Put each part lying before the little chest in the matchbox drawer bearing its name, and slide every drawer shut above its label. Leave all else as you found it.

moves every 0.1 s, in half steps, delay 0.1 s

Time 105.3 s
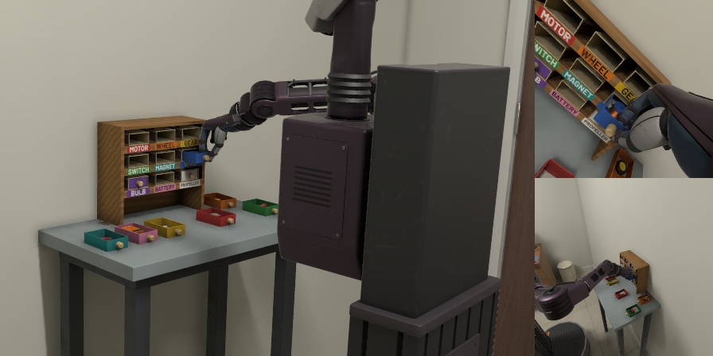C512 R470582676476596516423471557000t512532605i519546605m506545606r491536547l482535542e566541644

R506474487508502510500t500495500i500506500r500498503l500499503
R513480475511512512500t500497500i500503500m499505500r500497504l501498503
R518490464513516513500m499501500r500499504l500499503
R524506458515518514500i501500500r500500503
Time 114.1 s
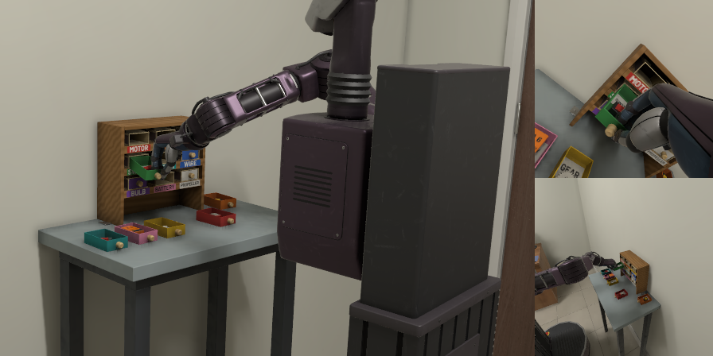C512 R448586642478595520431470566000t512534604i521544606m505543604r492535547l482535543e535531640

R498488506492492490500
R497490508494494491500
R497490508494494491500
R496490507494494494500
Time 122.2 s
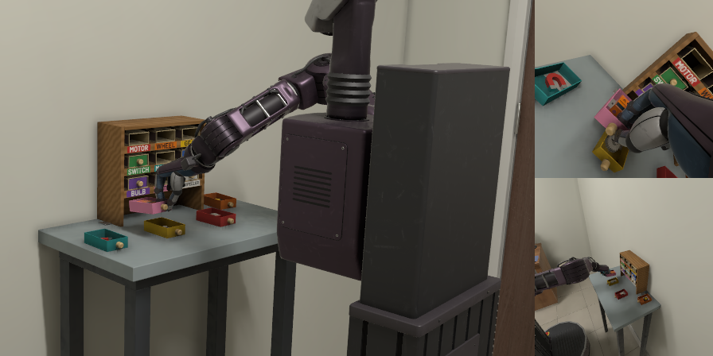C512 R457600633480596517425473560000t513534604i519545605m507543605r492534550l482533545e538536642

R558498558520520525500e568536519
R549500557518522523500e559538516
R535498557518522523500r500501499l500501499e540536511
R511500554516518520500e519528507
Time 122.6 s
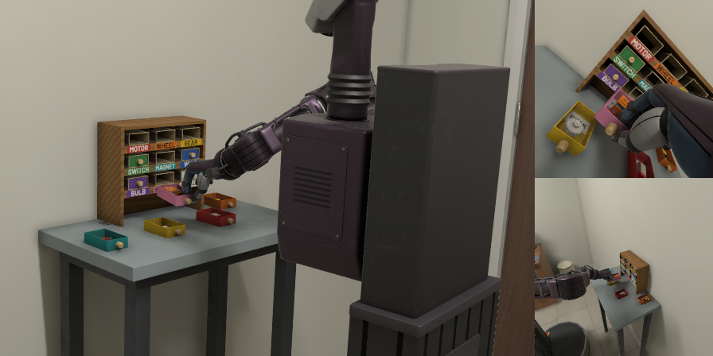C512 R467599645468589533440454566000t513534604i519545605m507543605r492535548l482534544e549543646

R483500546510510514500e492516502
R474500531506506506500
R481498512503502502500
R494500501
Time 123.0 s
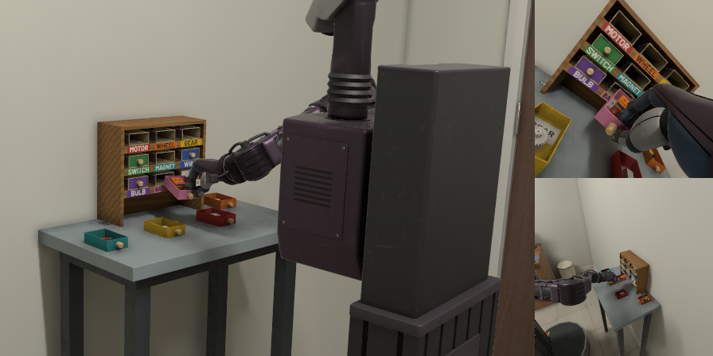C512 R464599652464585539447447566000t513534604i519545605m507543605r492535548l482535543e547545646

hold
hold
R498498499502498501500
R494498501506494502500
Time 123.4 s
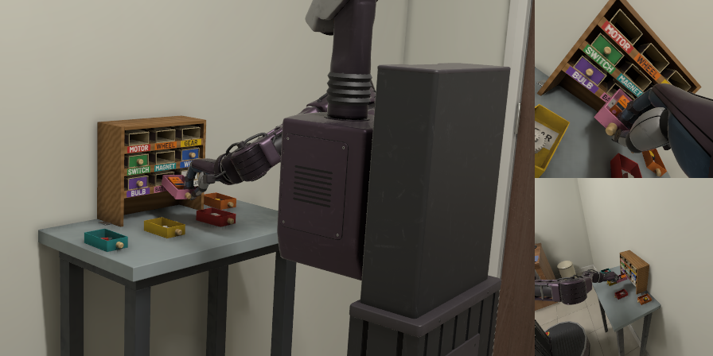C512 R463599652464585539446447566000t513534604i519545605m507543605r492535548l482535543e547545646

R493496503508494503500i499492497m497491495r500501499e508516503
R492498505
R492498505502498501500e510514504
R493500503498496499500
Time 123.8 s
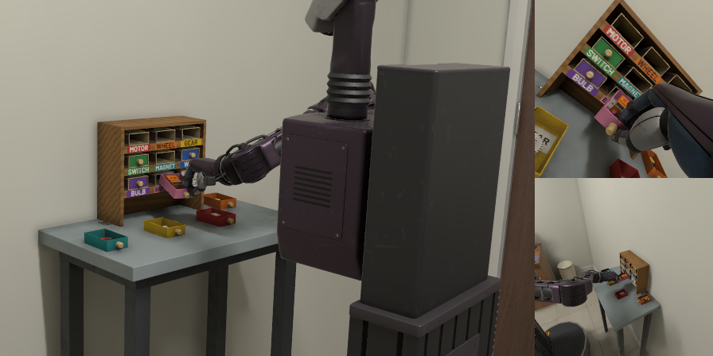C512 R462599654462583541445444562000t513535604i520545605m505543605r492536547l482535543e548547646

R497500501498492496500
R497500501499488494500e524508503
R499498502498484492500
R498496503495486490500
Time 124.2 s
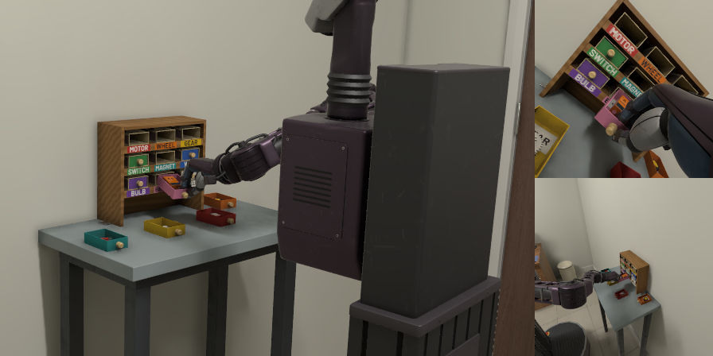C512 R461599654462585537440447560000t513535604i520545605m505543605r492536547l482535543e551549647

R498494503493488489500
R497490505493492489500
R498488506491492487500e511490498
R498486506490492489500e513498499
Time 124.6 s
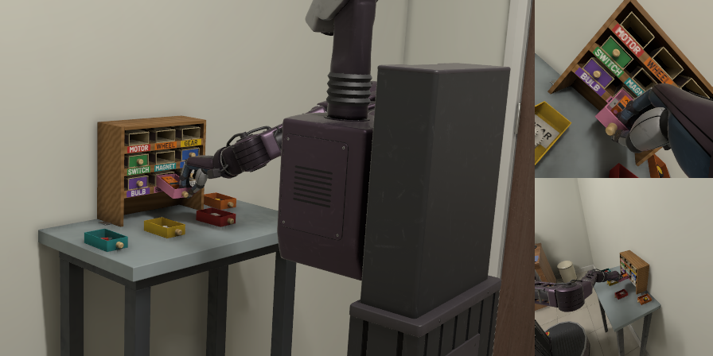C512 R461598655467590530431456557000t513534604i520545606m505542605r492536547l482535543e553546646

R498488506492494490500e510498499
R496488507494494491500e506494499
R496490507494494491500e501492498
R496490507494494494500e499488497
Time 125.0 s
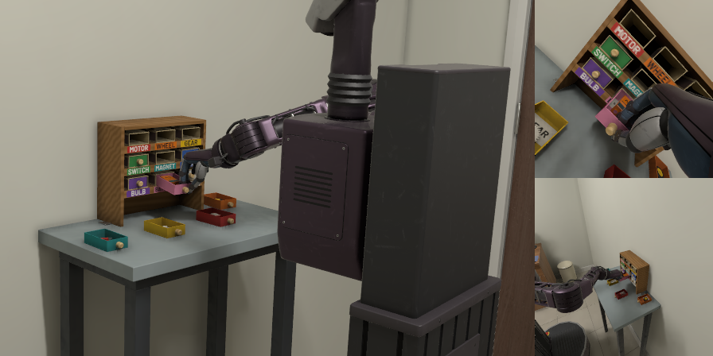C512 R461597657471593524426463556000t513534604i520545606m505542605r492536547l482535543e555545646

R496492510494494494500
R496492510496496495500
R495492508
R495494508
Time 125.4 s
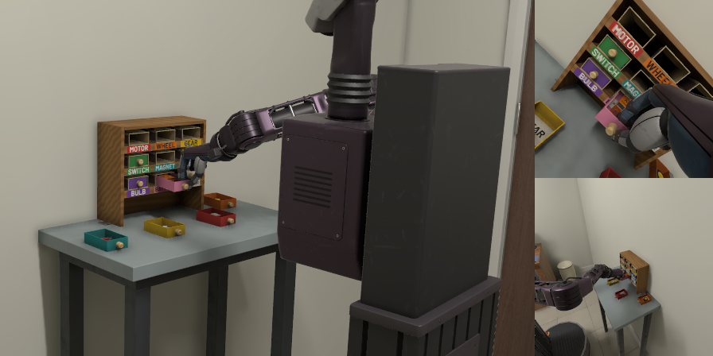C512 R460595659474595519423468555000t513535604i520545605m505543605r492536547l482535543e554542646

R495496508
R495496508500502500500
R494498506
R491498506
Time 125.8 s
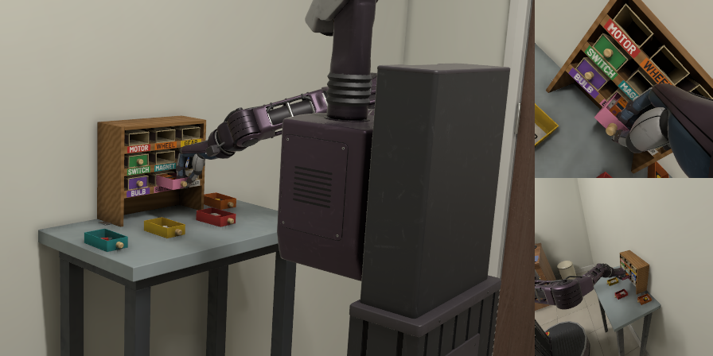C512 R459595661475595519423468555000t513535604i520545605m505543605r492536547l482535543e553542646

R491498506
R492498505
hold
hold
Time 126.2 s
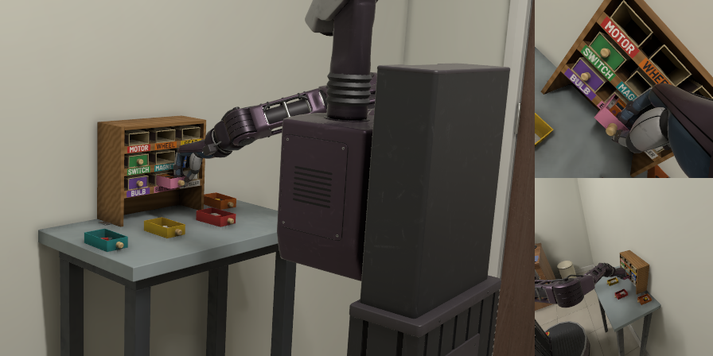C512 R457595662475595519423468555000t513535604i520545605m505543605r492536547l482535543e552542646

Rt501515493m499492495
hold
Rt501510496i498494498m500495497
R502498497t501502500i500499500m501498500
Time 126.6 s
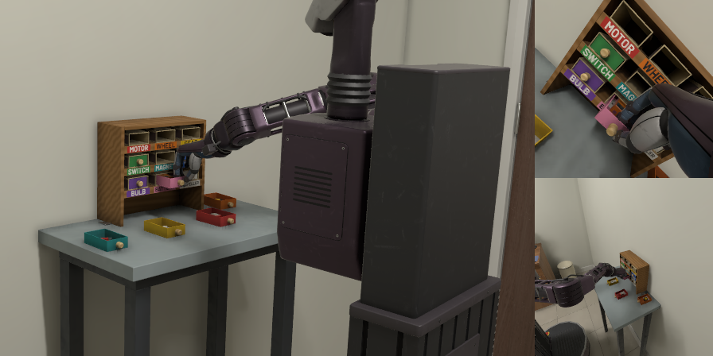C512 R457595662475595519423468555000t512534604i520544605m504543605r492536547l482535543e552542646

R504496498500498500500t501499500i500502500m500501500
R502490497500492500500t501497500i500504500m500503500
R500482496501490503500t501494500i501508500m500508499r500500501l500500501e516504501
R503474492505496508500t501493500i500506499m501508499r500498503l500500502e519514503
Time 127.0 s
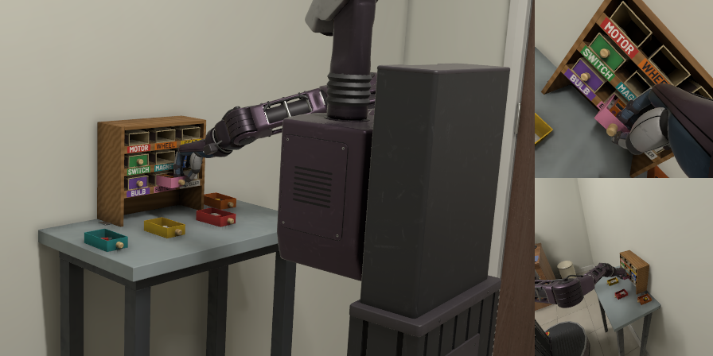C512 R458593662474595518421468552005t512531604i520549606m504547605r492536547l482535543e553542646

R507474485507506511500t501493501i500503500m501506500r500499503l500499502
R514482474510516514500t500498500m501502500r500498505l501498505
R519494462510520514500t500501500l500499503
R523508456510520514500m500499500r500500503l500500503
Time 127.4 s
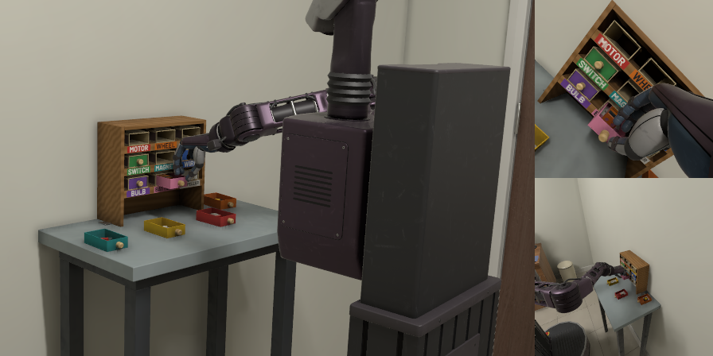C512 R460590659468591525427460555014t513526604i520552606m506552605r492534552l482533547e556545646

R520522461510518514500r500500502
R513532475512512515500
R500536493511504512500r500500502l501499501
R484526514509500508500
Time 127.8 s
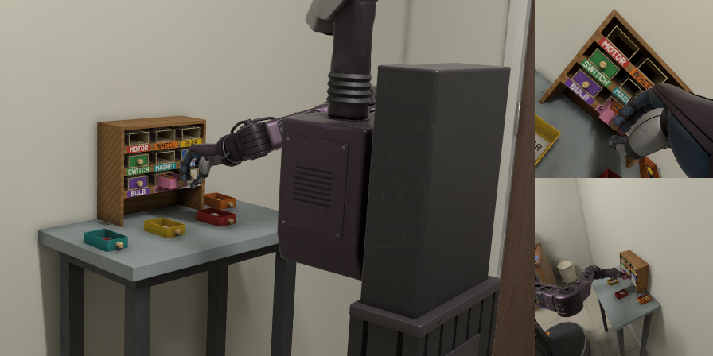C512 R463594653463586535438449559012t513527604i520552606m505551605r492534554l482533549e556551647

R467512529l500500501e474504500
R454502539e465492499
R453498541
R465496530
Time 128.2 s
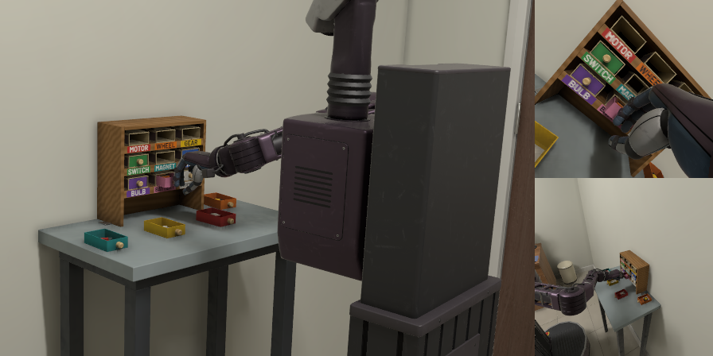C512 R455597661461584537439446557012t513527604i520552606m505551605r492534556l482533550e549552647

R480498516
hold
hold
Rm500502501
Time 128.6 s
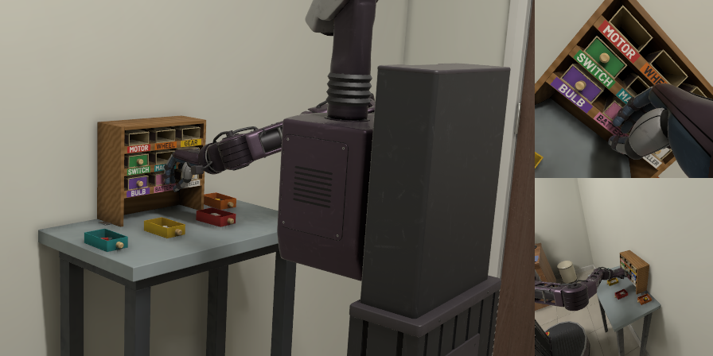C512 R452596663460584537439446557011t513527604i520551605m505550604r492534556l482533550e548552647

hold
R506500494
R527502479498498499500m500503502
R551506468495496492500m500501501
R569512477487492483500
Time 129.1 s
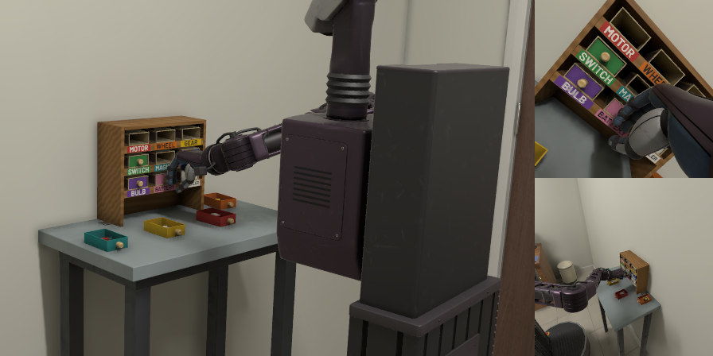C512 R457597660461585536437447557013t513527604i520552606m505553606r492534556l482533550e552552647

R576518496481490474500m500499499e574484495
R574524507478486472500e572482491
R573526508476486471500
R570526509477486469500e561498489
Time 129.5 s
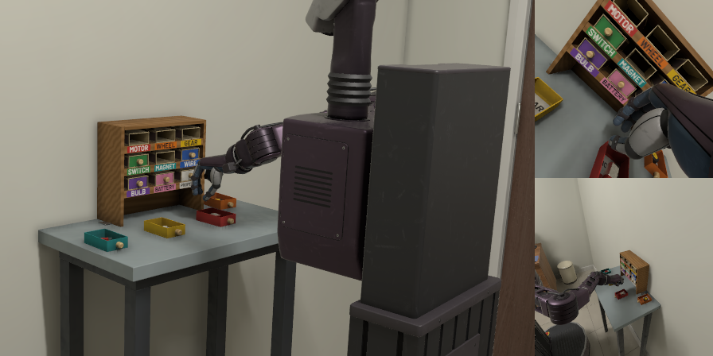C512 R472602660475595521425468557012t513527604i520552606m505552605r492534556l482533550e566549646

R567522510479486470500e554510489
R557518508480488475500e539514491
R543514503486492481500
R523508501492496490500
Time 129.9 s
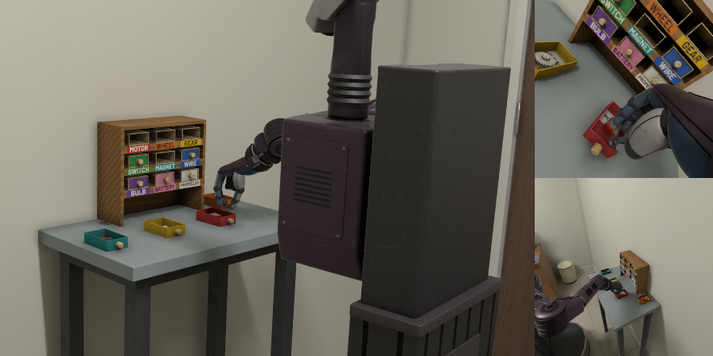C512 R484606661491599506417489554012t513527604i520552606m505552605r492534556l482533550e574551644

R508504498496498495500
hold
hold
R498516499
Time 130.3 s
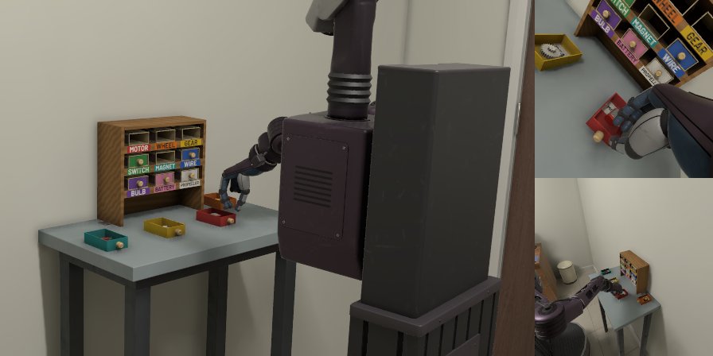C512 R486607661493600504416491553012t513527604i520552606m505552605r492534556l482533550e575551644

R500532500
R500540500
R501534498
R499520497
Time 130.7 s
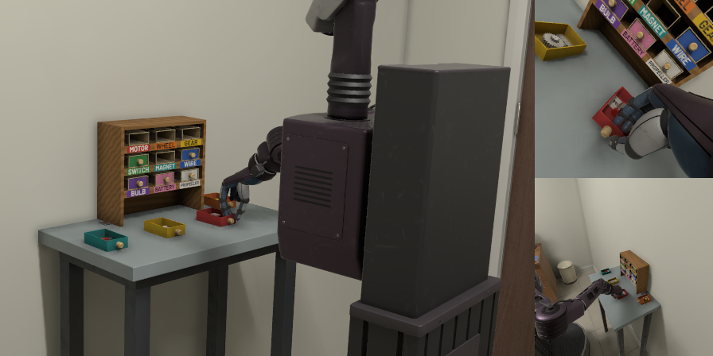C512 R486614662493600504416491553012t513527604i520552606m505552605r492534556l482533550e574553644

hold
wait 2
R499500497t500504500i500494500m500495500
hold
Rt500504500i500493499m500495500
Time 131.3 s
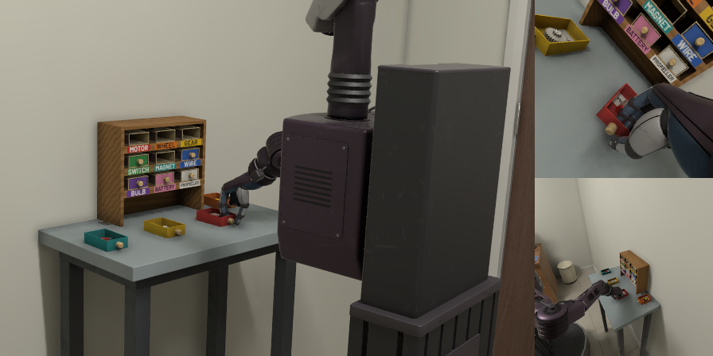C512 R486615661493600504416491554006t513530604i520548606m505548605r492534556l482533550e573554644

Rt500504500i499494499m500495500
Rt500504500m500495500
R501496498t500503500i499500500
R501478498t501505498i499497499m500499499r500500499
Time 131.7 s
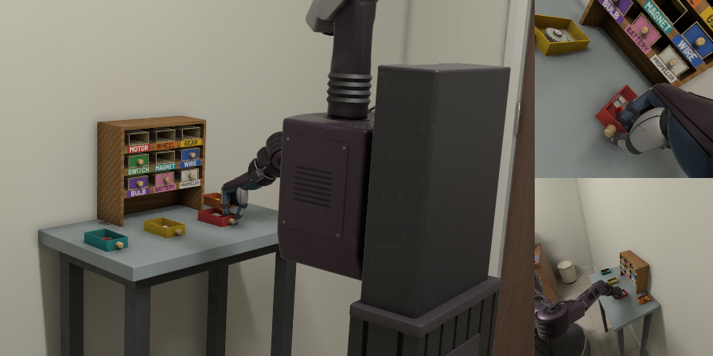C512 R486615661493600505416491553000t513532605i520545606m505543605r492534556l482533550e573554644

R498456496t501511496i499494498m500498498r500500497l500500498
R490430489503502502500t502514494i498491496m499495496l501500498
R478418479506504506500l501500498
R458420462510510511500t502513495i498491497m499494497r500500498l501500498e479472503
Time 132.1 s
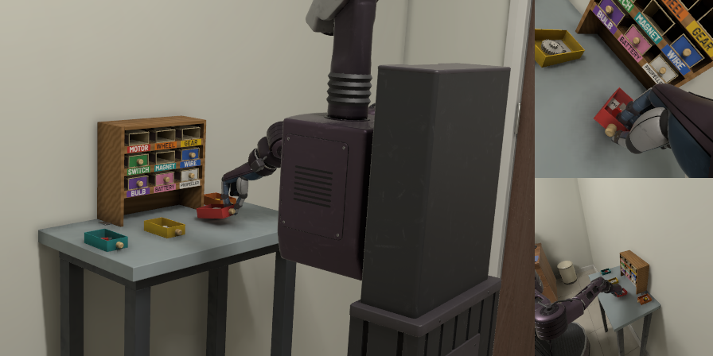C512 R484603660491599506417489554000t512534604i520544605m505543604r492534553l482533548e574551644

R442430446512516515500r500500498e452468508
R433436438514520519500t501511496m500495498r500500498l500500498e435466509
R430438434515520521500t502513495m500494497r499500498l500500498e425466507
R430438434515520521500r499500498e415464503
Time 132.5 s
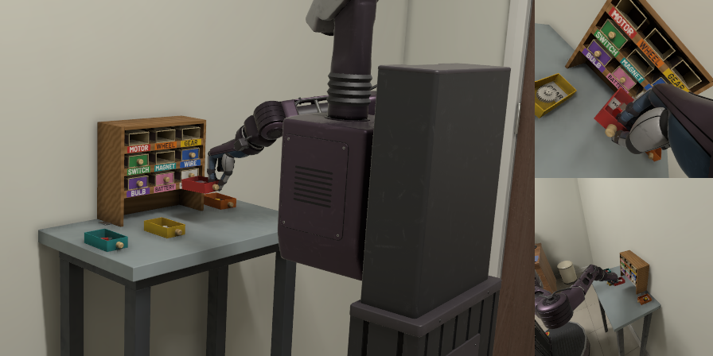C512 R473591651482597515425477561000t512533604i520543606m505543605r492534551l483533546e563544645

R430440434515520521500t502514495r500500498l500500498e403460496
R429440436515520521500r500501498e395442483
R430444442513518520500e395424467
R440460471510514514500e420436466
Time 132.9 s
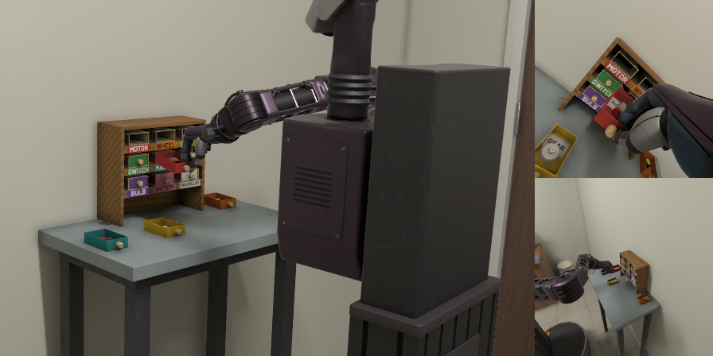C512 R457578638471591529440459568000t512534604i520543606m505543605r492535548l482533544e542533642

R452478501507508507500e451456473
R474494512t502509497i498494497m500497499r500501499l500501499e480480487
hold
Rt502510496
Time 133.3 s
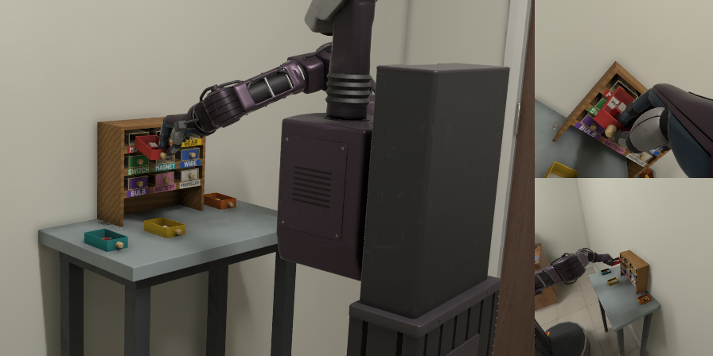C512 R451575639469589533443455569000t512533604i520543606m506543605r492535548l482534543e536527639

Rr500501499l500501500
R499498497
R498498499502502504500i498493497m499495497
R496496502504504509500t502511496e495498497
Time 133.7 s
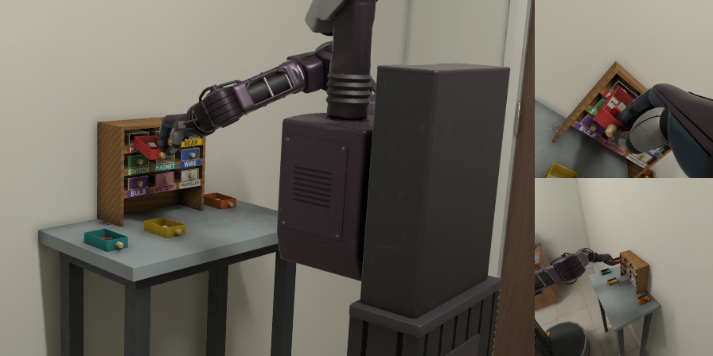C512 R451575639468589534444454569000t513533604i520544605m506543605r492536547l482535543e536527639

R493496503505504510500
R492498505
R492500505
R494500501500498500500
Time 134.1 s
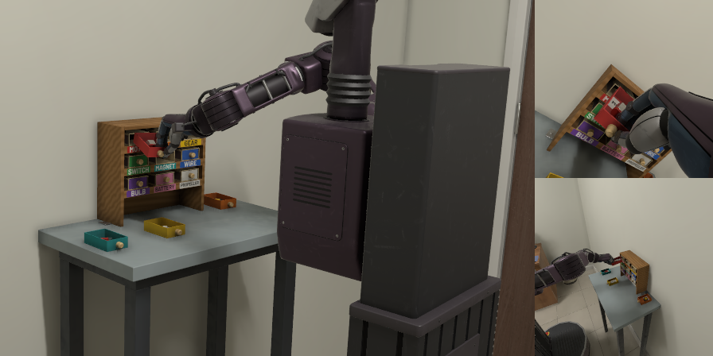C512 R449575640465586536447450569000t513533604i520544605m505543605r492536547l482535543e534527638

R496500500499494497500
R497500501499488494500
R497498501498484492500
R499498502495486490500e517490499
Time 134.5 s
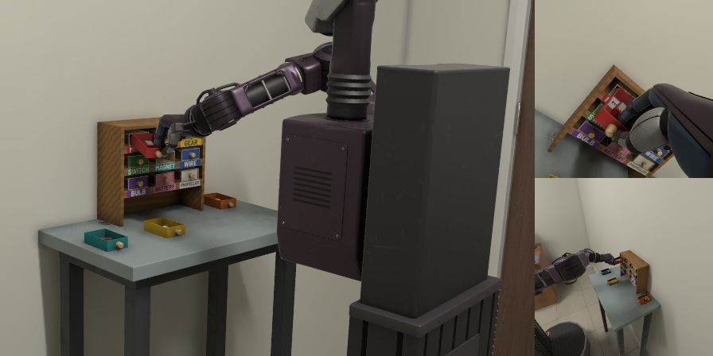C512 R449575641466588533441453565000t513533604i520544605m505543605r492536547l482535543e536528639

R498496503493490489500
R498490503492492490500
R498488503490492489500
R498488506490492489500
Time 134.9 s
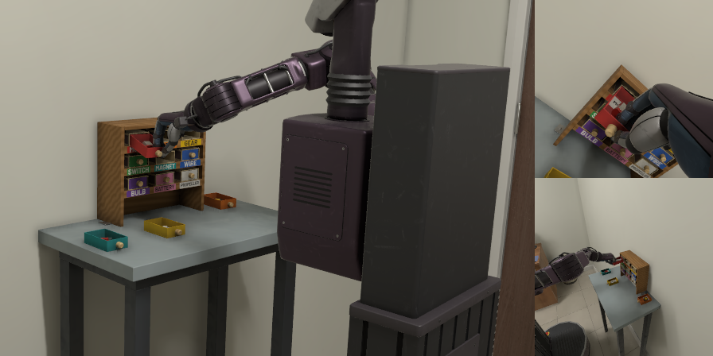C512 R448574642471592526434461564000t513533604i520544605m505543605r492536547l482535543e539525638

R497488508492492490500
R497490508492494490500
R496490507494494491500
R496490507495494492500
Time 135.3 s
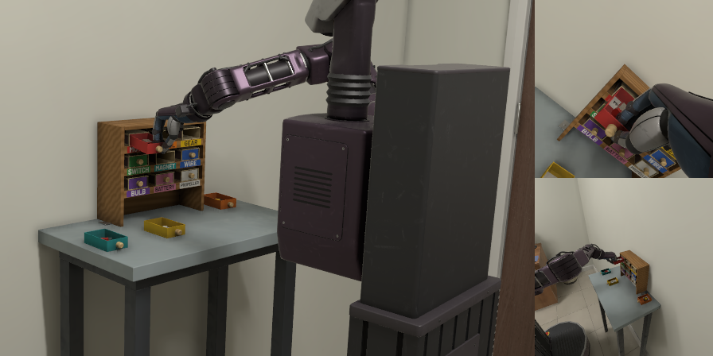C512 R448573643475595520429468563000t513533604i520544605m505543605r492536547l482535543e540524638

R496490507494494494500
R497490508496496495500
R496492510
R496494510
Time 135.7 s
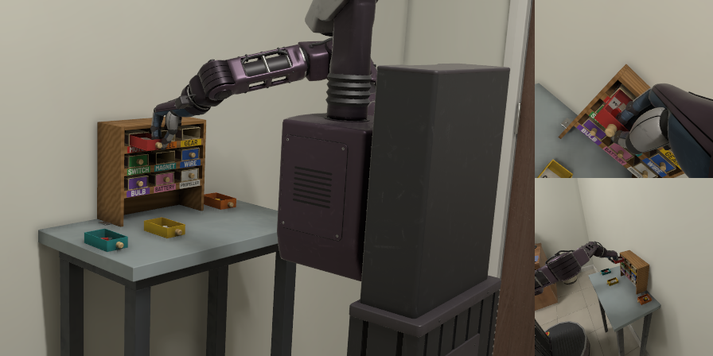C512 R447571645478596516426473561000t513533604i520544605m505543605r492536547l482535543e540523638

R495498508500500500500
R493498507
R491498506500502500500
R491498506
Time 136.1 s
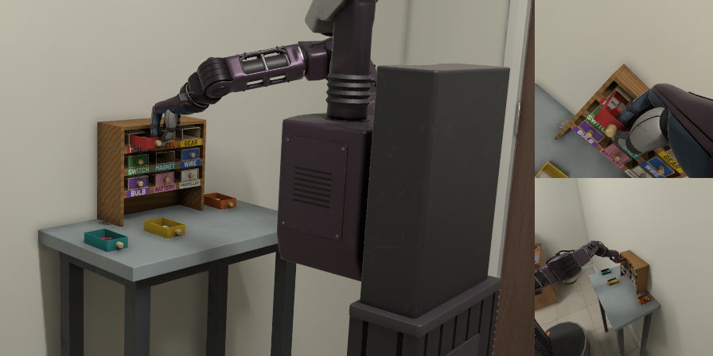C512 R446571647479596516426474562000t512533604i520544605m505543605r492536547l482535543e539524638

R491498506
R492498505
hold
hold
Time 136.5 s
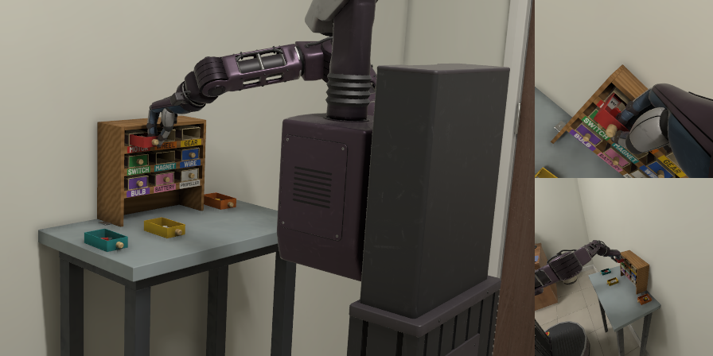C512 R445571649479596516426474562000t512533604i520544605m505543605r492536547l482535543e538524638

hold
R502498497t501508497i499494498m500497499
R502498497500498500500t500503499i500498499m500499499e504494498
R502490497500490500500t500499500i500501500m500501500
R503484495503482499500t500497500i500503500m500503500
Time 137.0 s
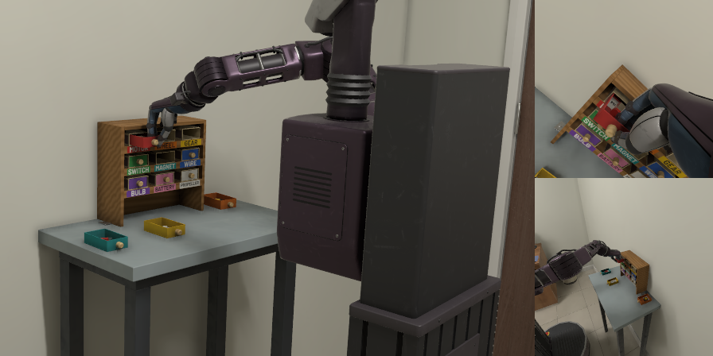C512 R445570649479596515424474560000t512533604i521545605m505544605r492536547l482535543e539523637

R504476493506488506500t500495500i500505500m500505500
R506472487511500512500t500494500i499507500m500508500r500499504l501498502
R513478475512510515500t500496500m500506500r500499503l500498505
R519490462514514516500t500499500i500503500m500503500r500498505l500500504
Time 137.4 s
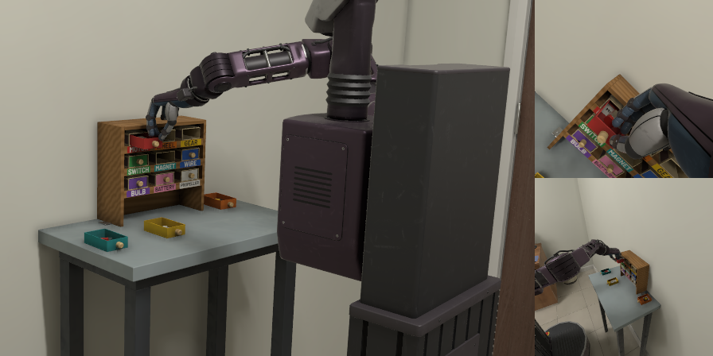C512 R447566646472593522426464557013t512527604i520552606m505552605r492535550l482533546e542523638

R523508456514518516500r500500503l500500502
R524520458515518517500i500499500r500501503l500500501
R515532472515512517500r500500502l500500501e487514506
R503538488514504516500l500500501e485524509
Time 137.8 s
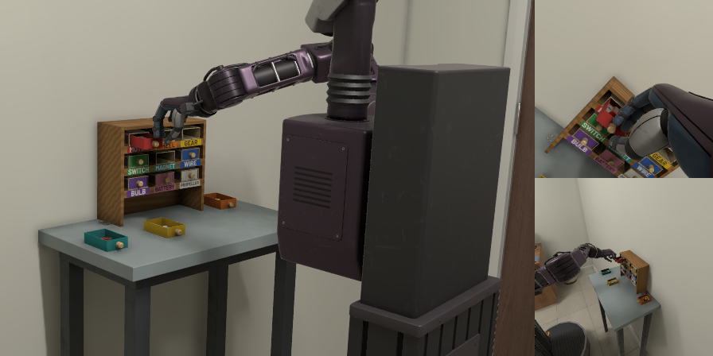C512 R450570640464587534437450559012t512527604i520551605m505552605r492535553l482533548e541524638

R486528508510500511500r500499502l501499502e483522508
R471514524506500506500e481516504
R457504539503500502500e477510499
R452500543e475510498
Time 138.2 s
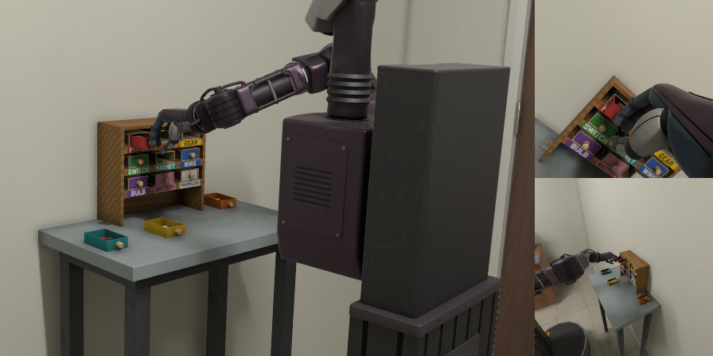C512 R445573645460584537439446558012t512527604i520551605m505552605r492534555l482532550e537528639

R462498533e479508499
R478498519e488504500
R491498506
Ri500501500
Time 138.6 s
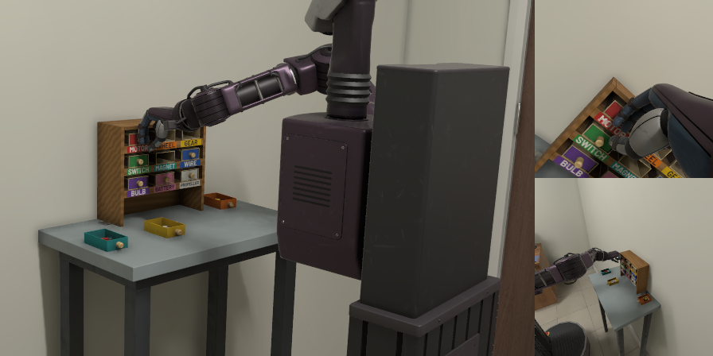C512 R440572650460584537439446557011t512527604i520550605m505551604r492534555l482532550e534529639

Rm500501501
Ri500502500
Rm500502501
R507502488i500503500m500502501
R523506467499498497500i501503501
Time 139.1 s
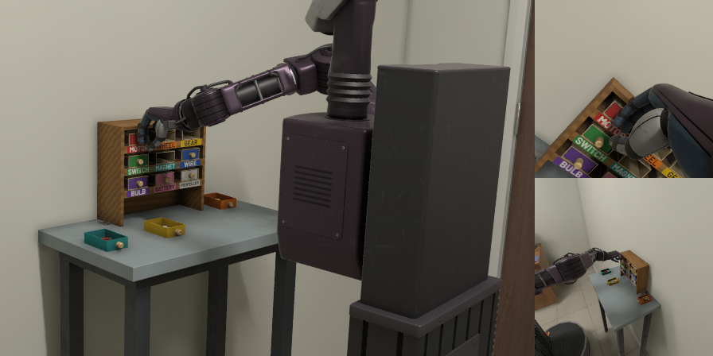C512 R441573648460584537439446557012t512527604i520552605m505552605r492534555l482532550e534529639

R526520443495496492500i500501501
R511542427488494485500e478496491
R490562418482494479500i500499500e451498483
R479570418482492477500e439504480
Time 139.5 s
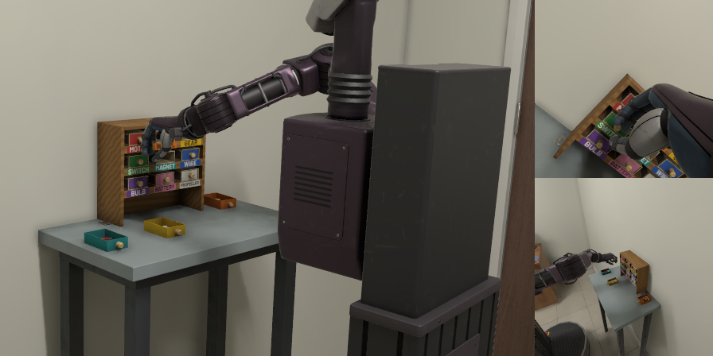C512 R442582634468590529432457559012t512527604i520552606m505552606r492534555l482532550e531528638

R476572418482492477500e435512480
R476572418480490475500m500499500e434514477
R478572420480492475500
R476572418480490475500
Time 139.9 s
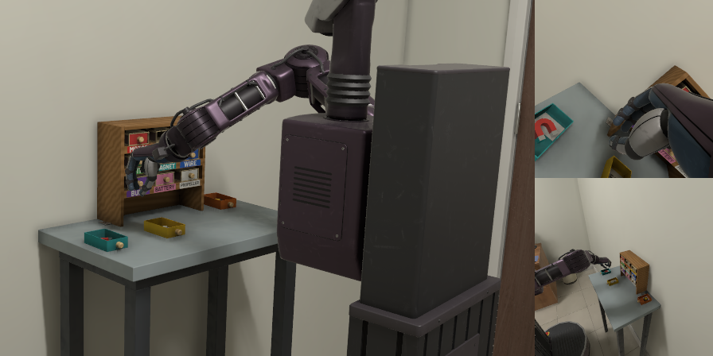C512 R438597618482597515423477559012t512527604i520552606m505551606r492534555l482532550e518531633

R479566425483492478500
R482554439486494481500
R489536458490496489500
R495516478
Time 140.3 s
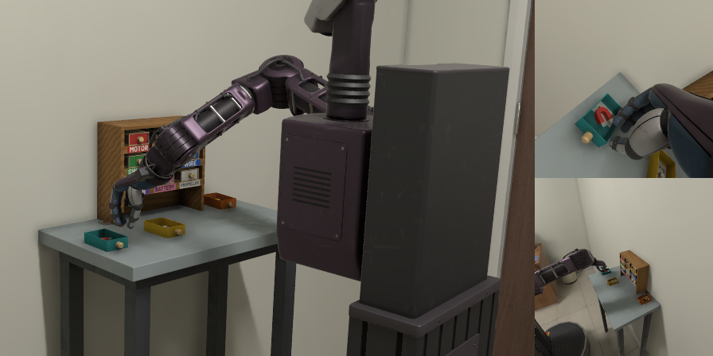C512 R435607608493600506419491557012t512527604i520552606m505551606r492534555l482532550e508536629

R498504492498498499500
hold
hold
R501516498
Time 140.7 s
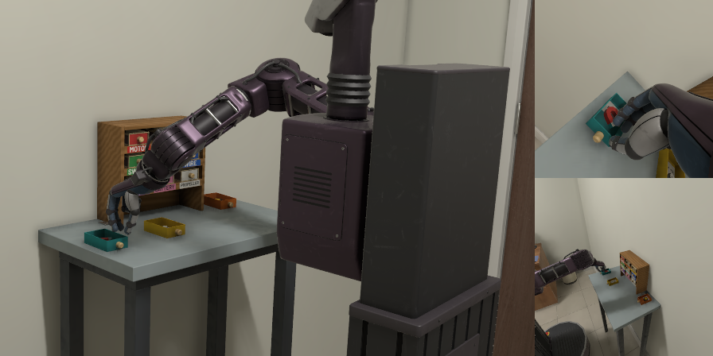C512 R435607607493600505418491557012t512527604i520552606m505551606r492534555l482532550e507537629

R501532498e491516499
R501540498
R499534497
R501520498
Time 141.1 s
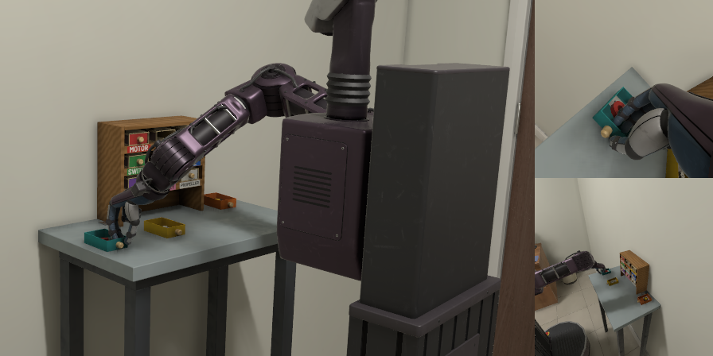C512 R435614607493600505418491557012t512527604i520552606m505551606r492534555l482532550e505541629

hold
hold
hold
R499500497t500503501i500494500m500494500
hold
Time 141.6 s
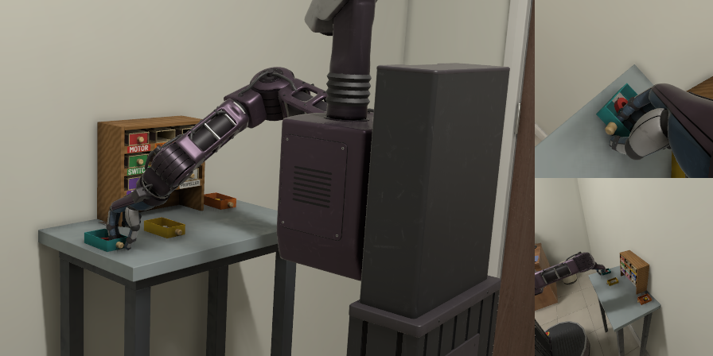C512 R435615607493600505418491557008t512528605i520549606m505548606r492534555l482532550e505541629

Rt500504500i500493499m500494499
Rt501506499i500494499m500495499
Rt500506500
R499498497t500503500i499500500m500499500
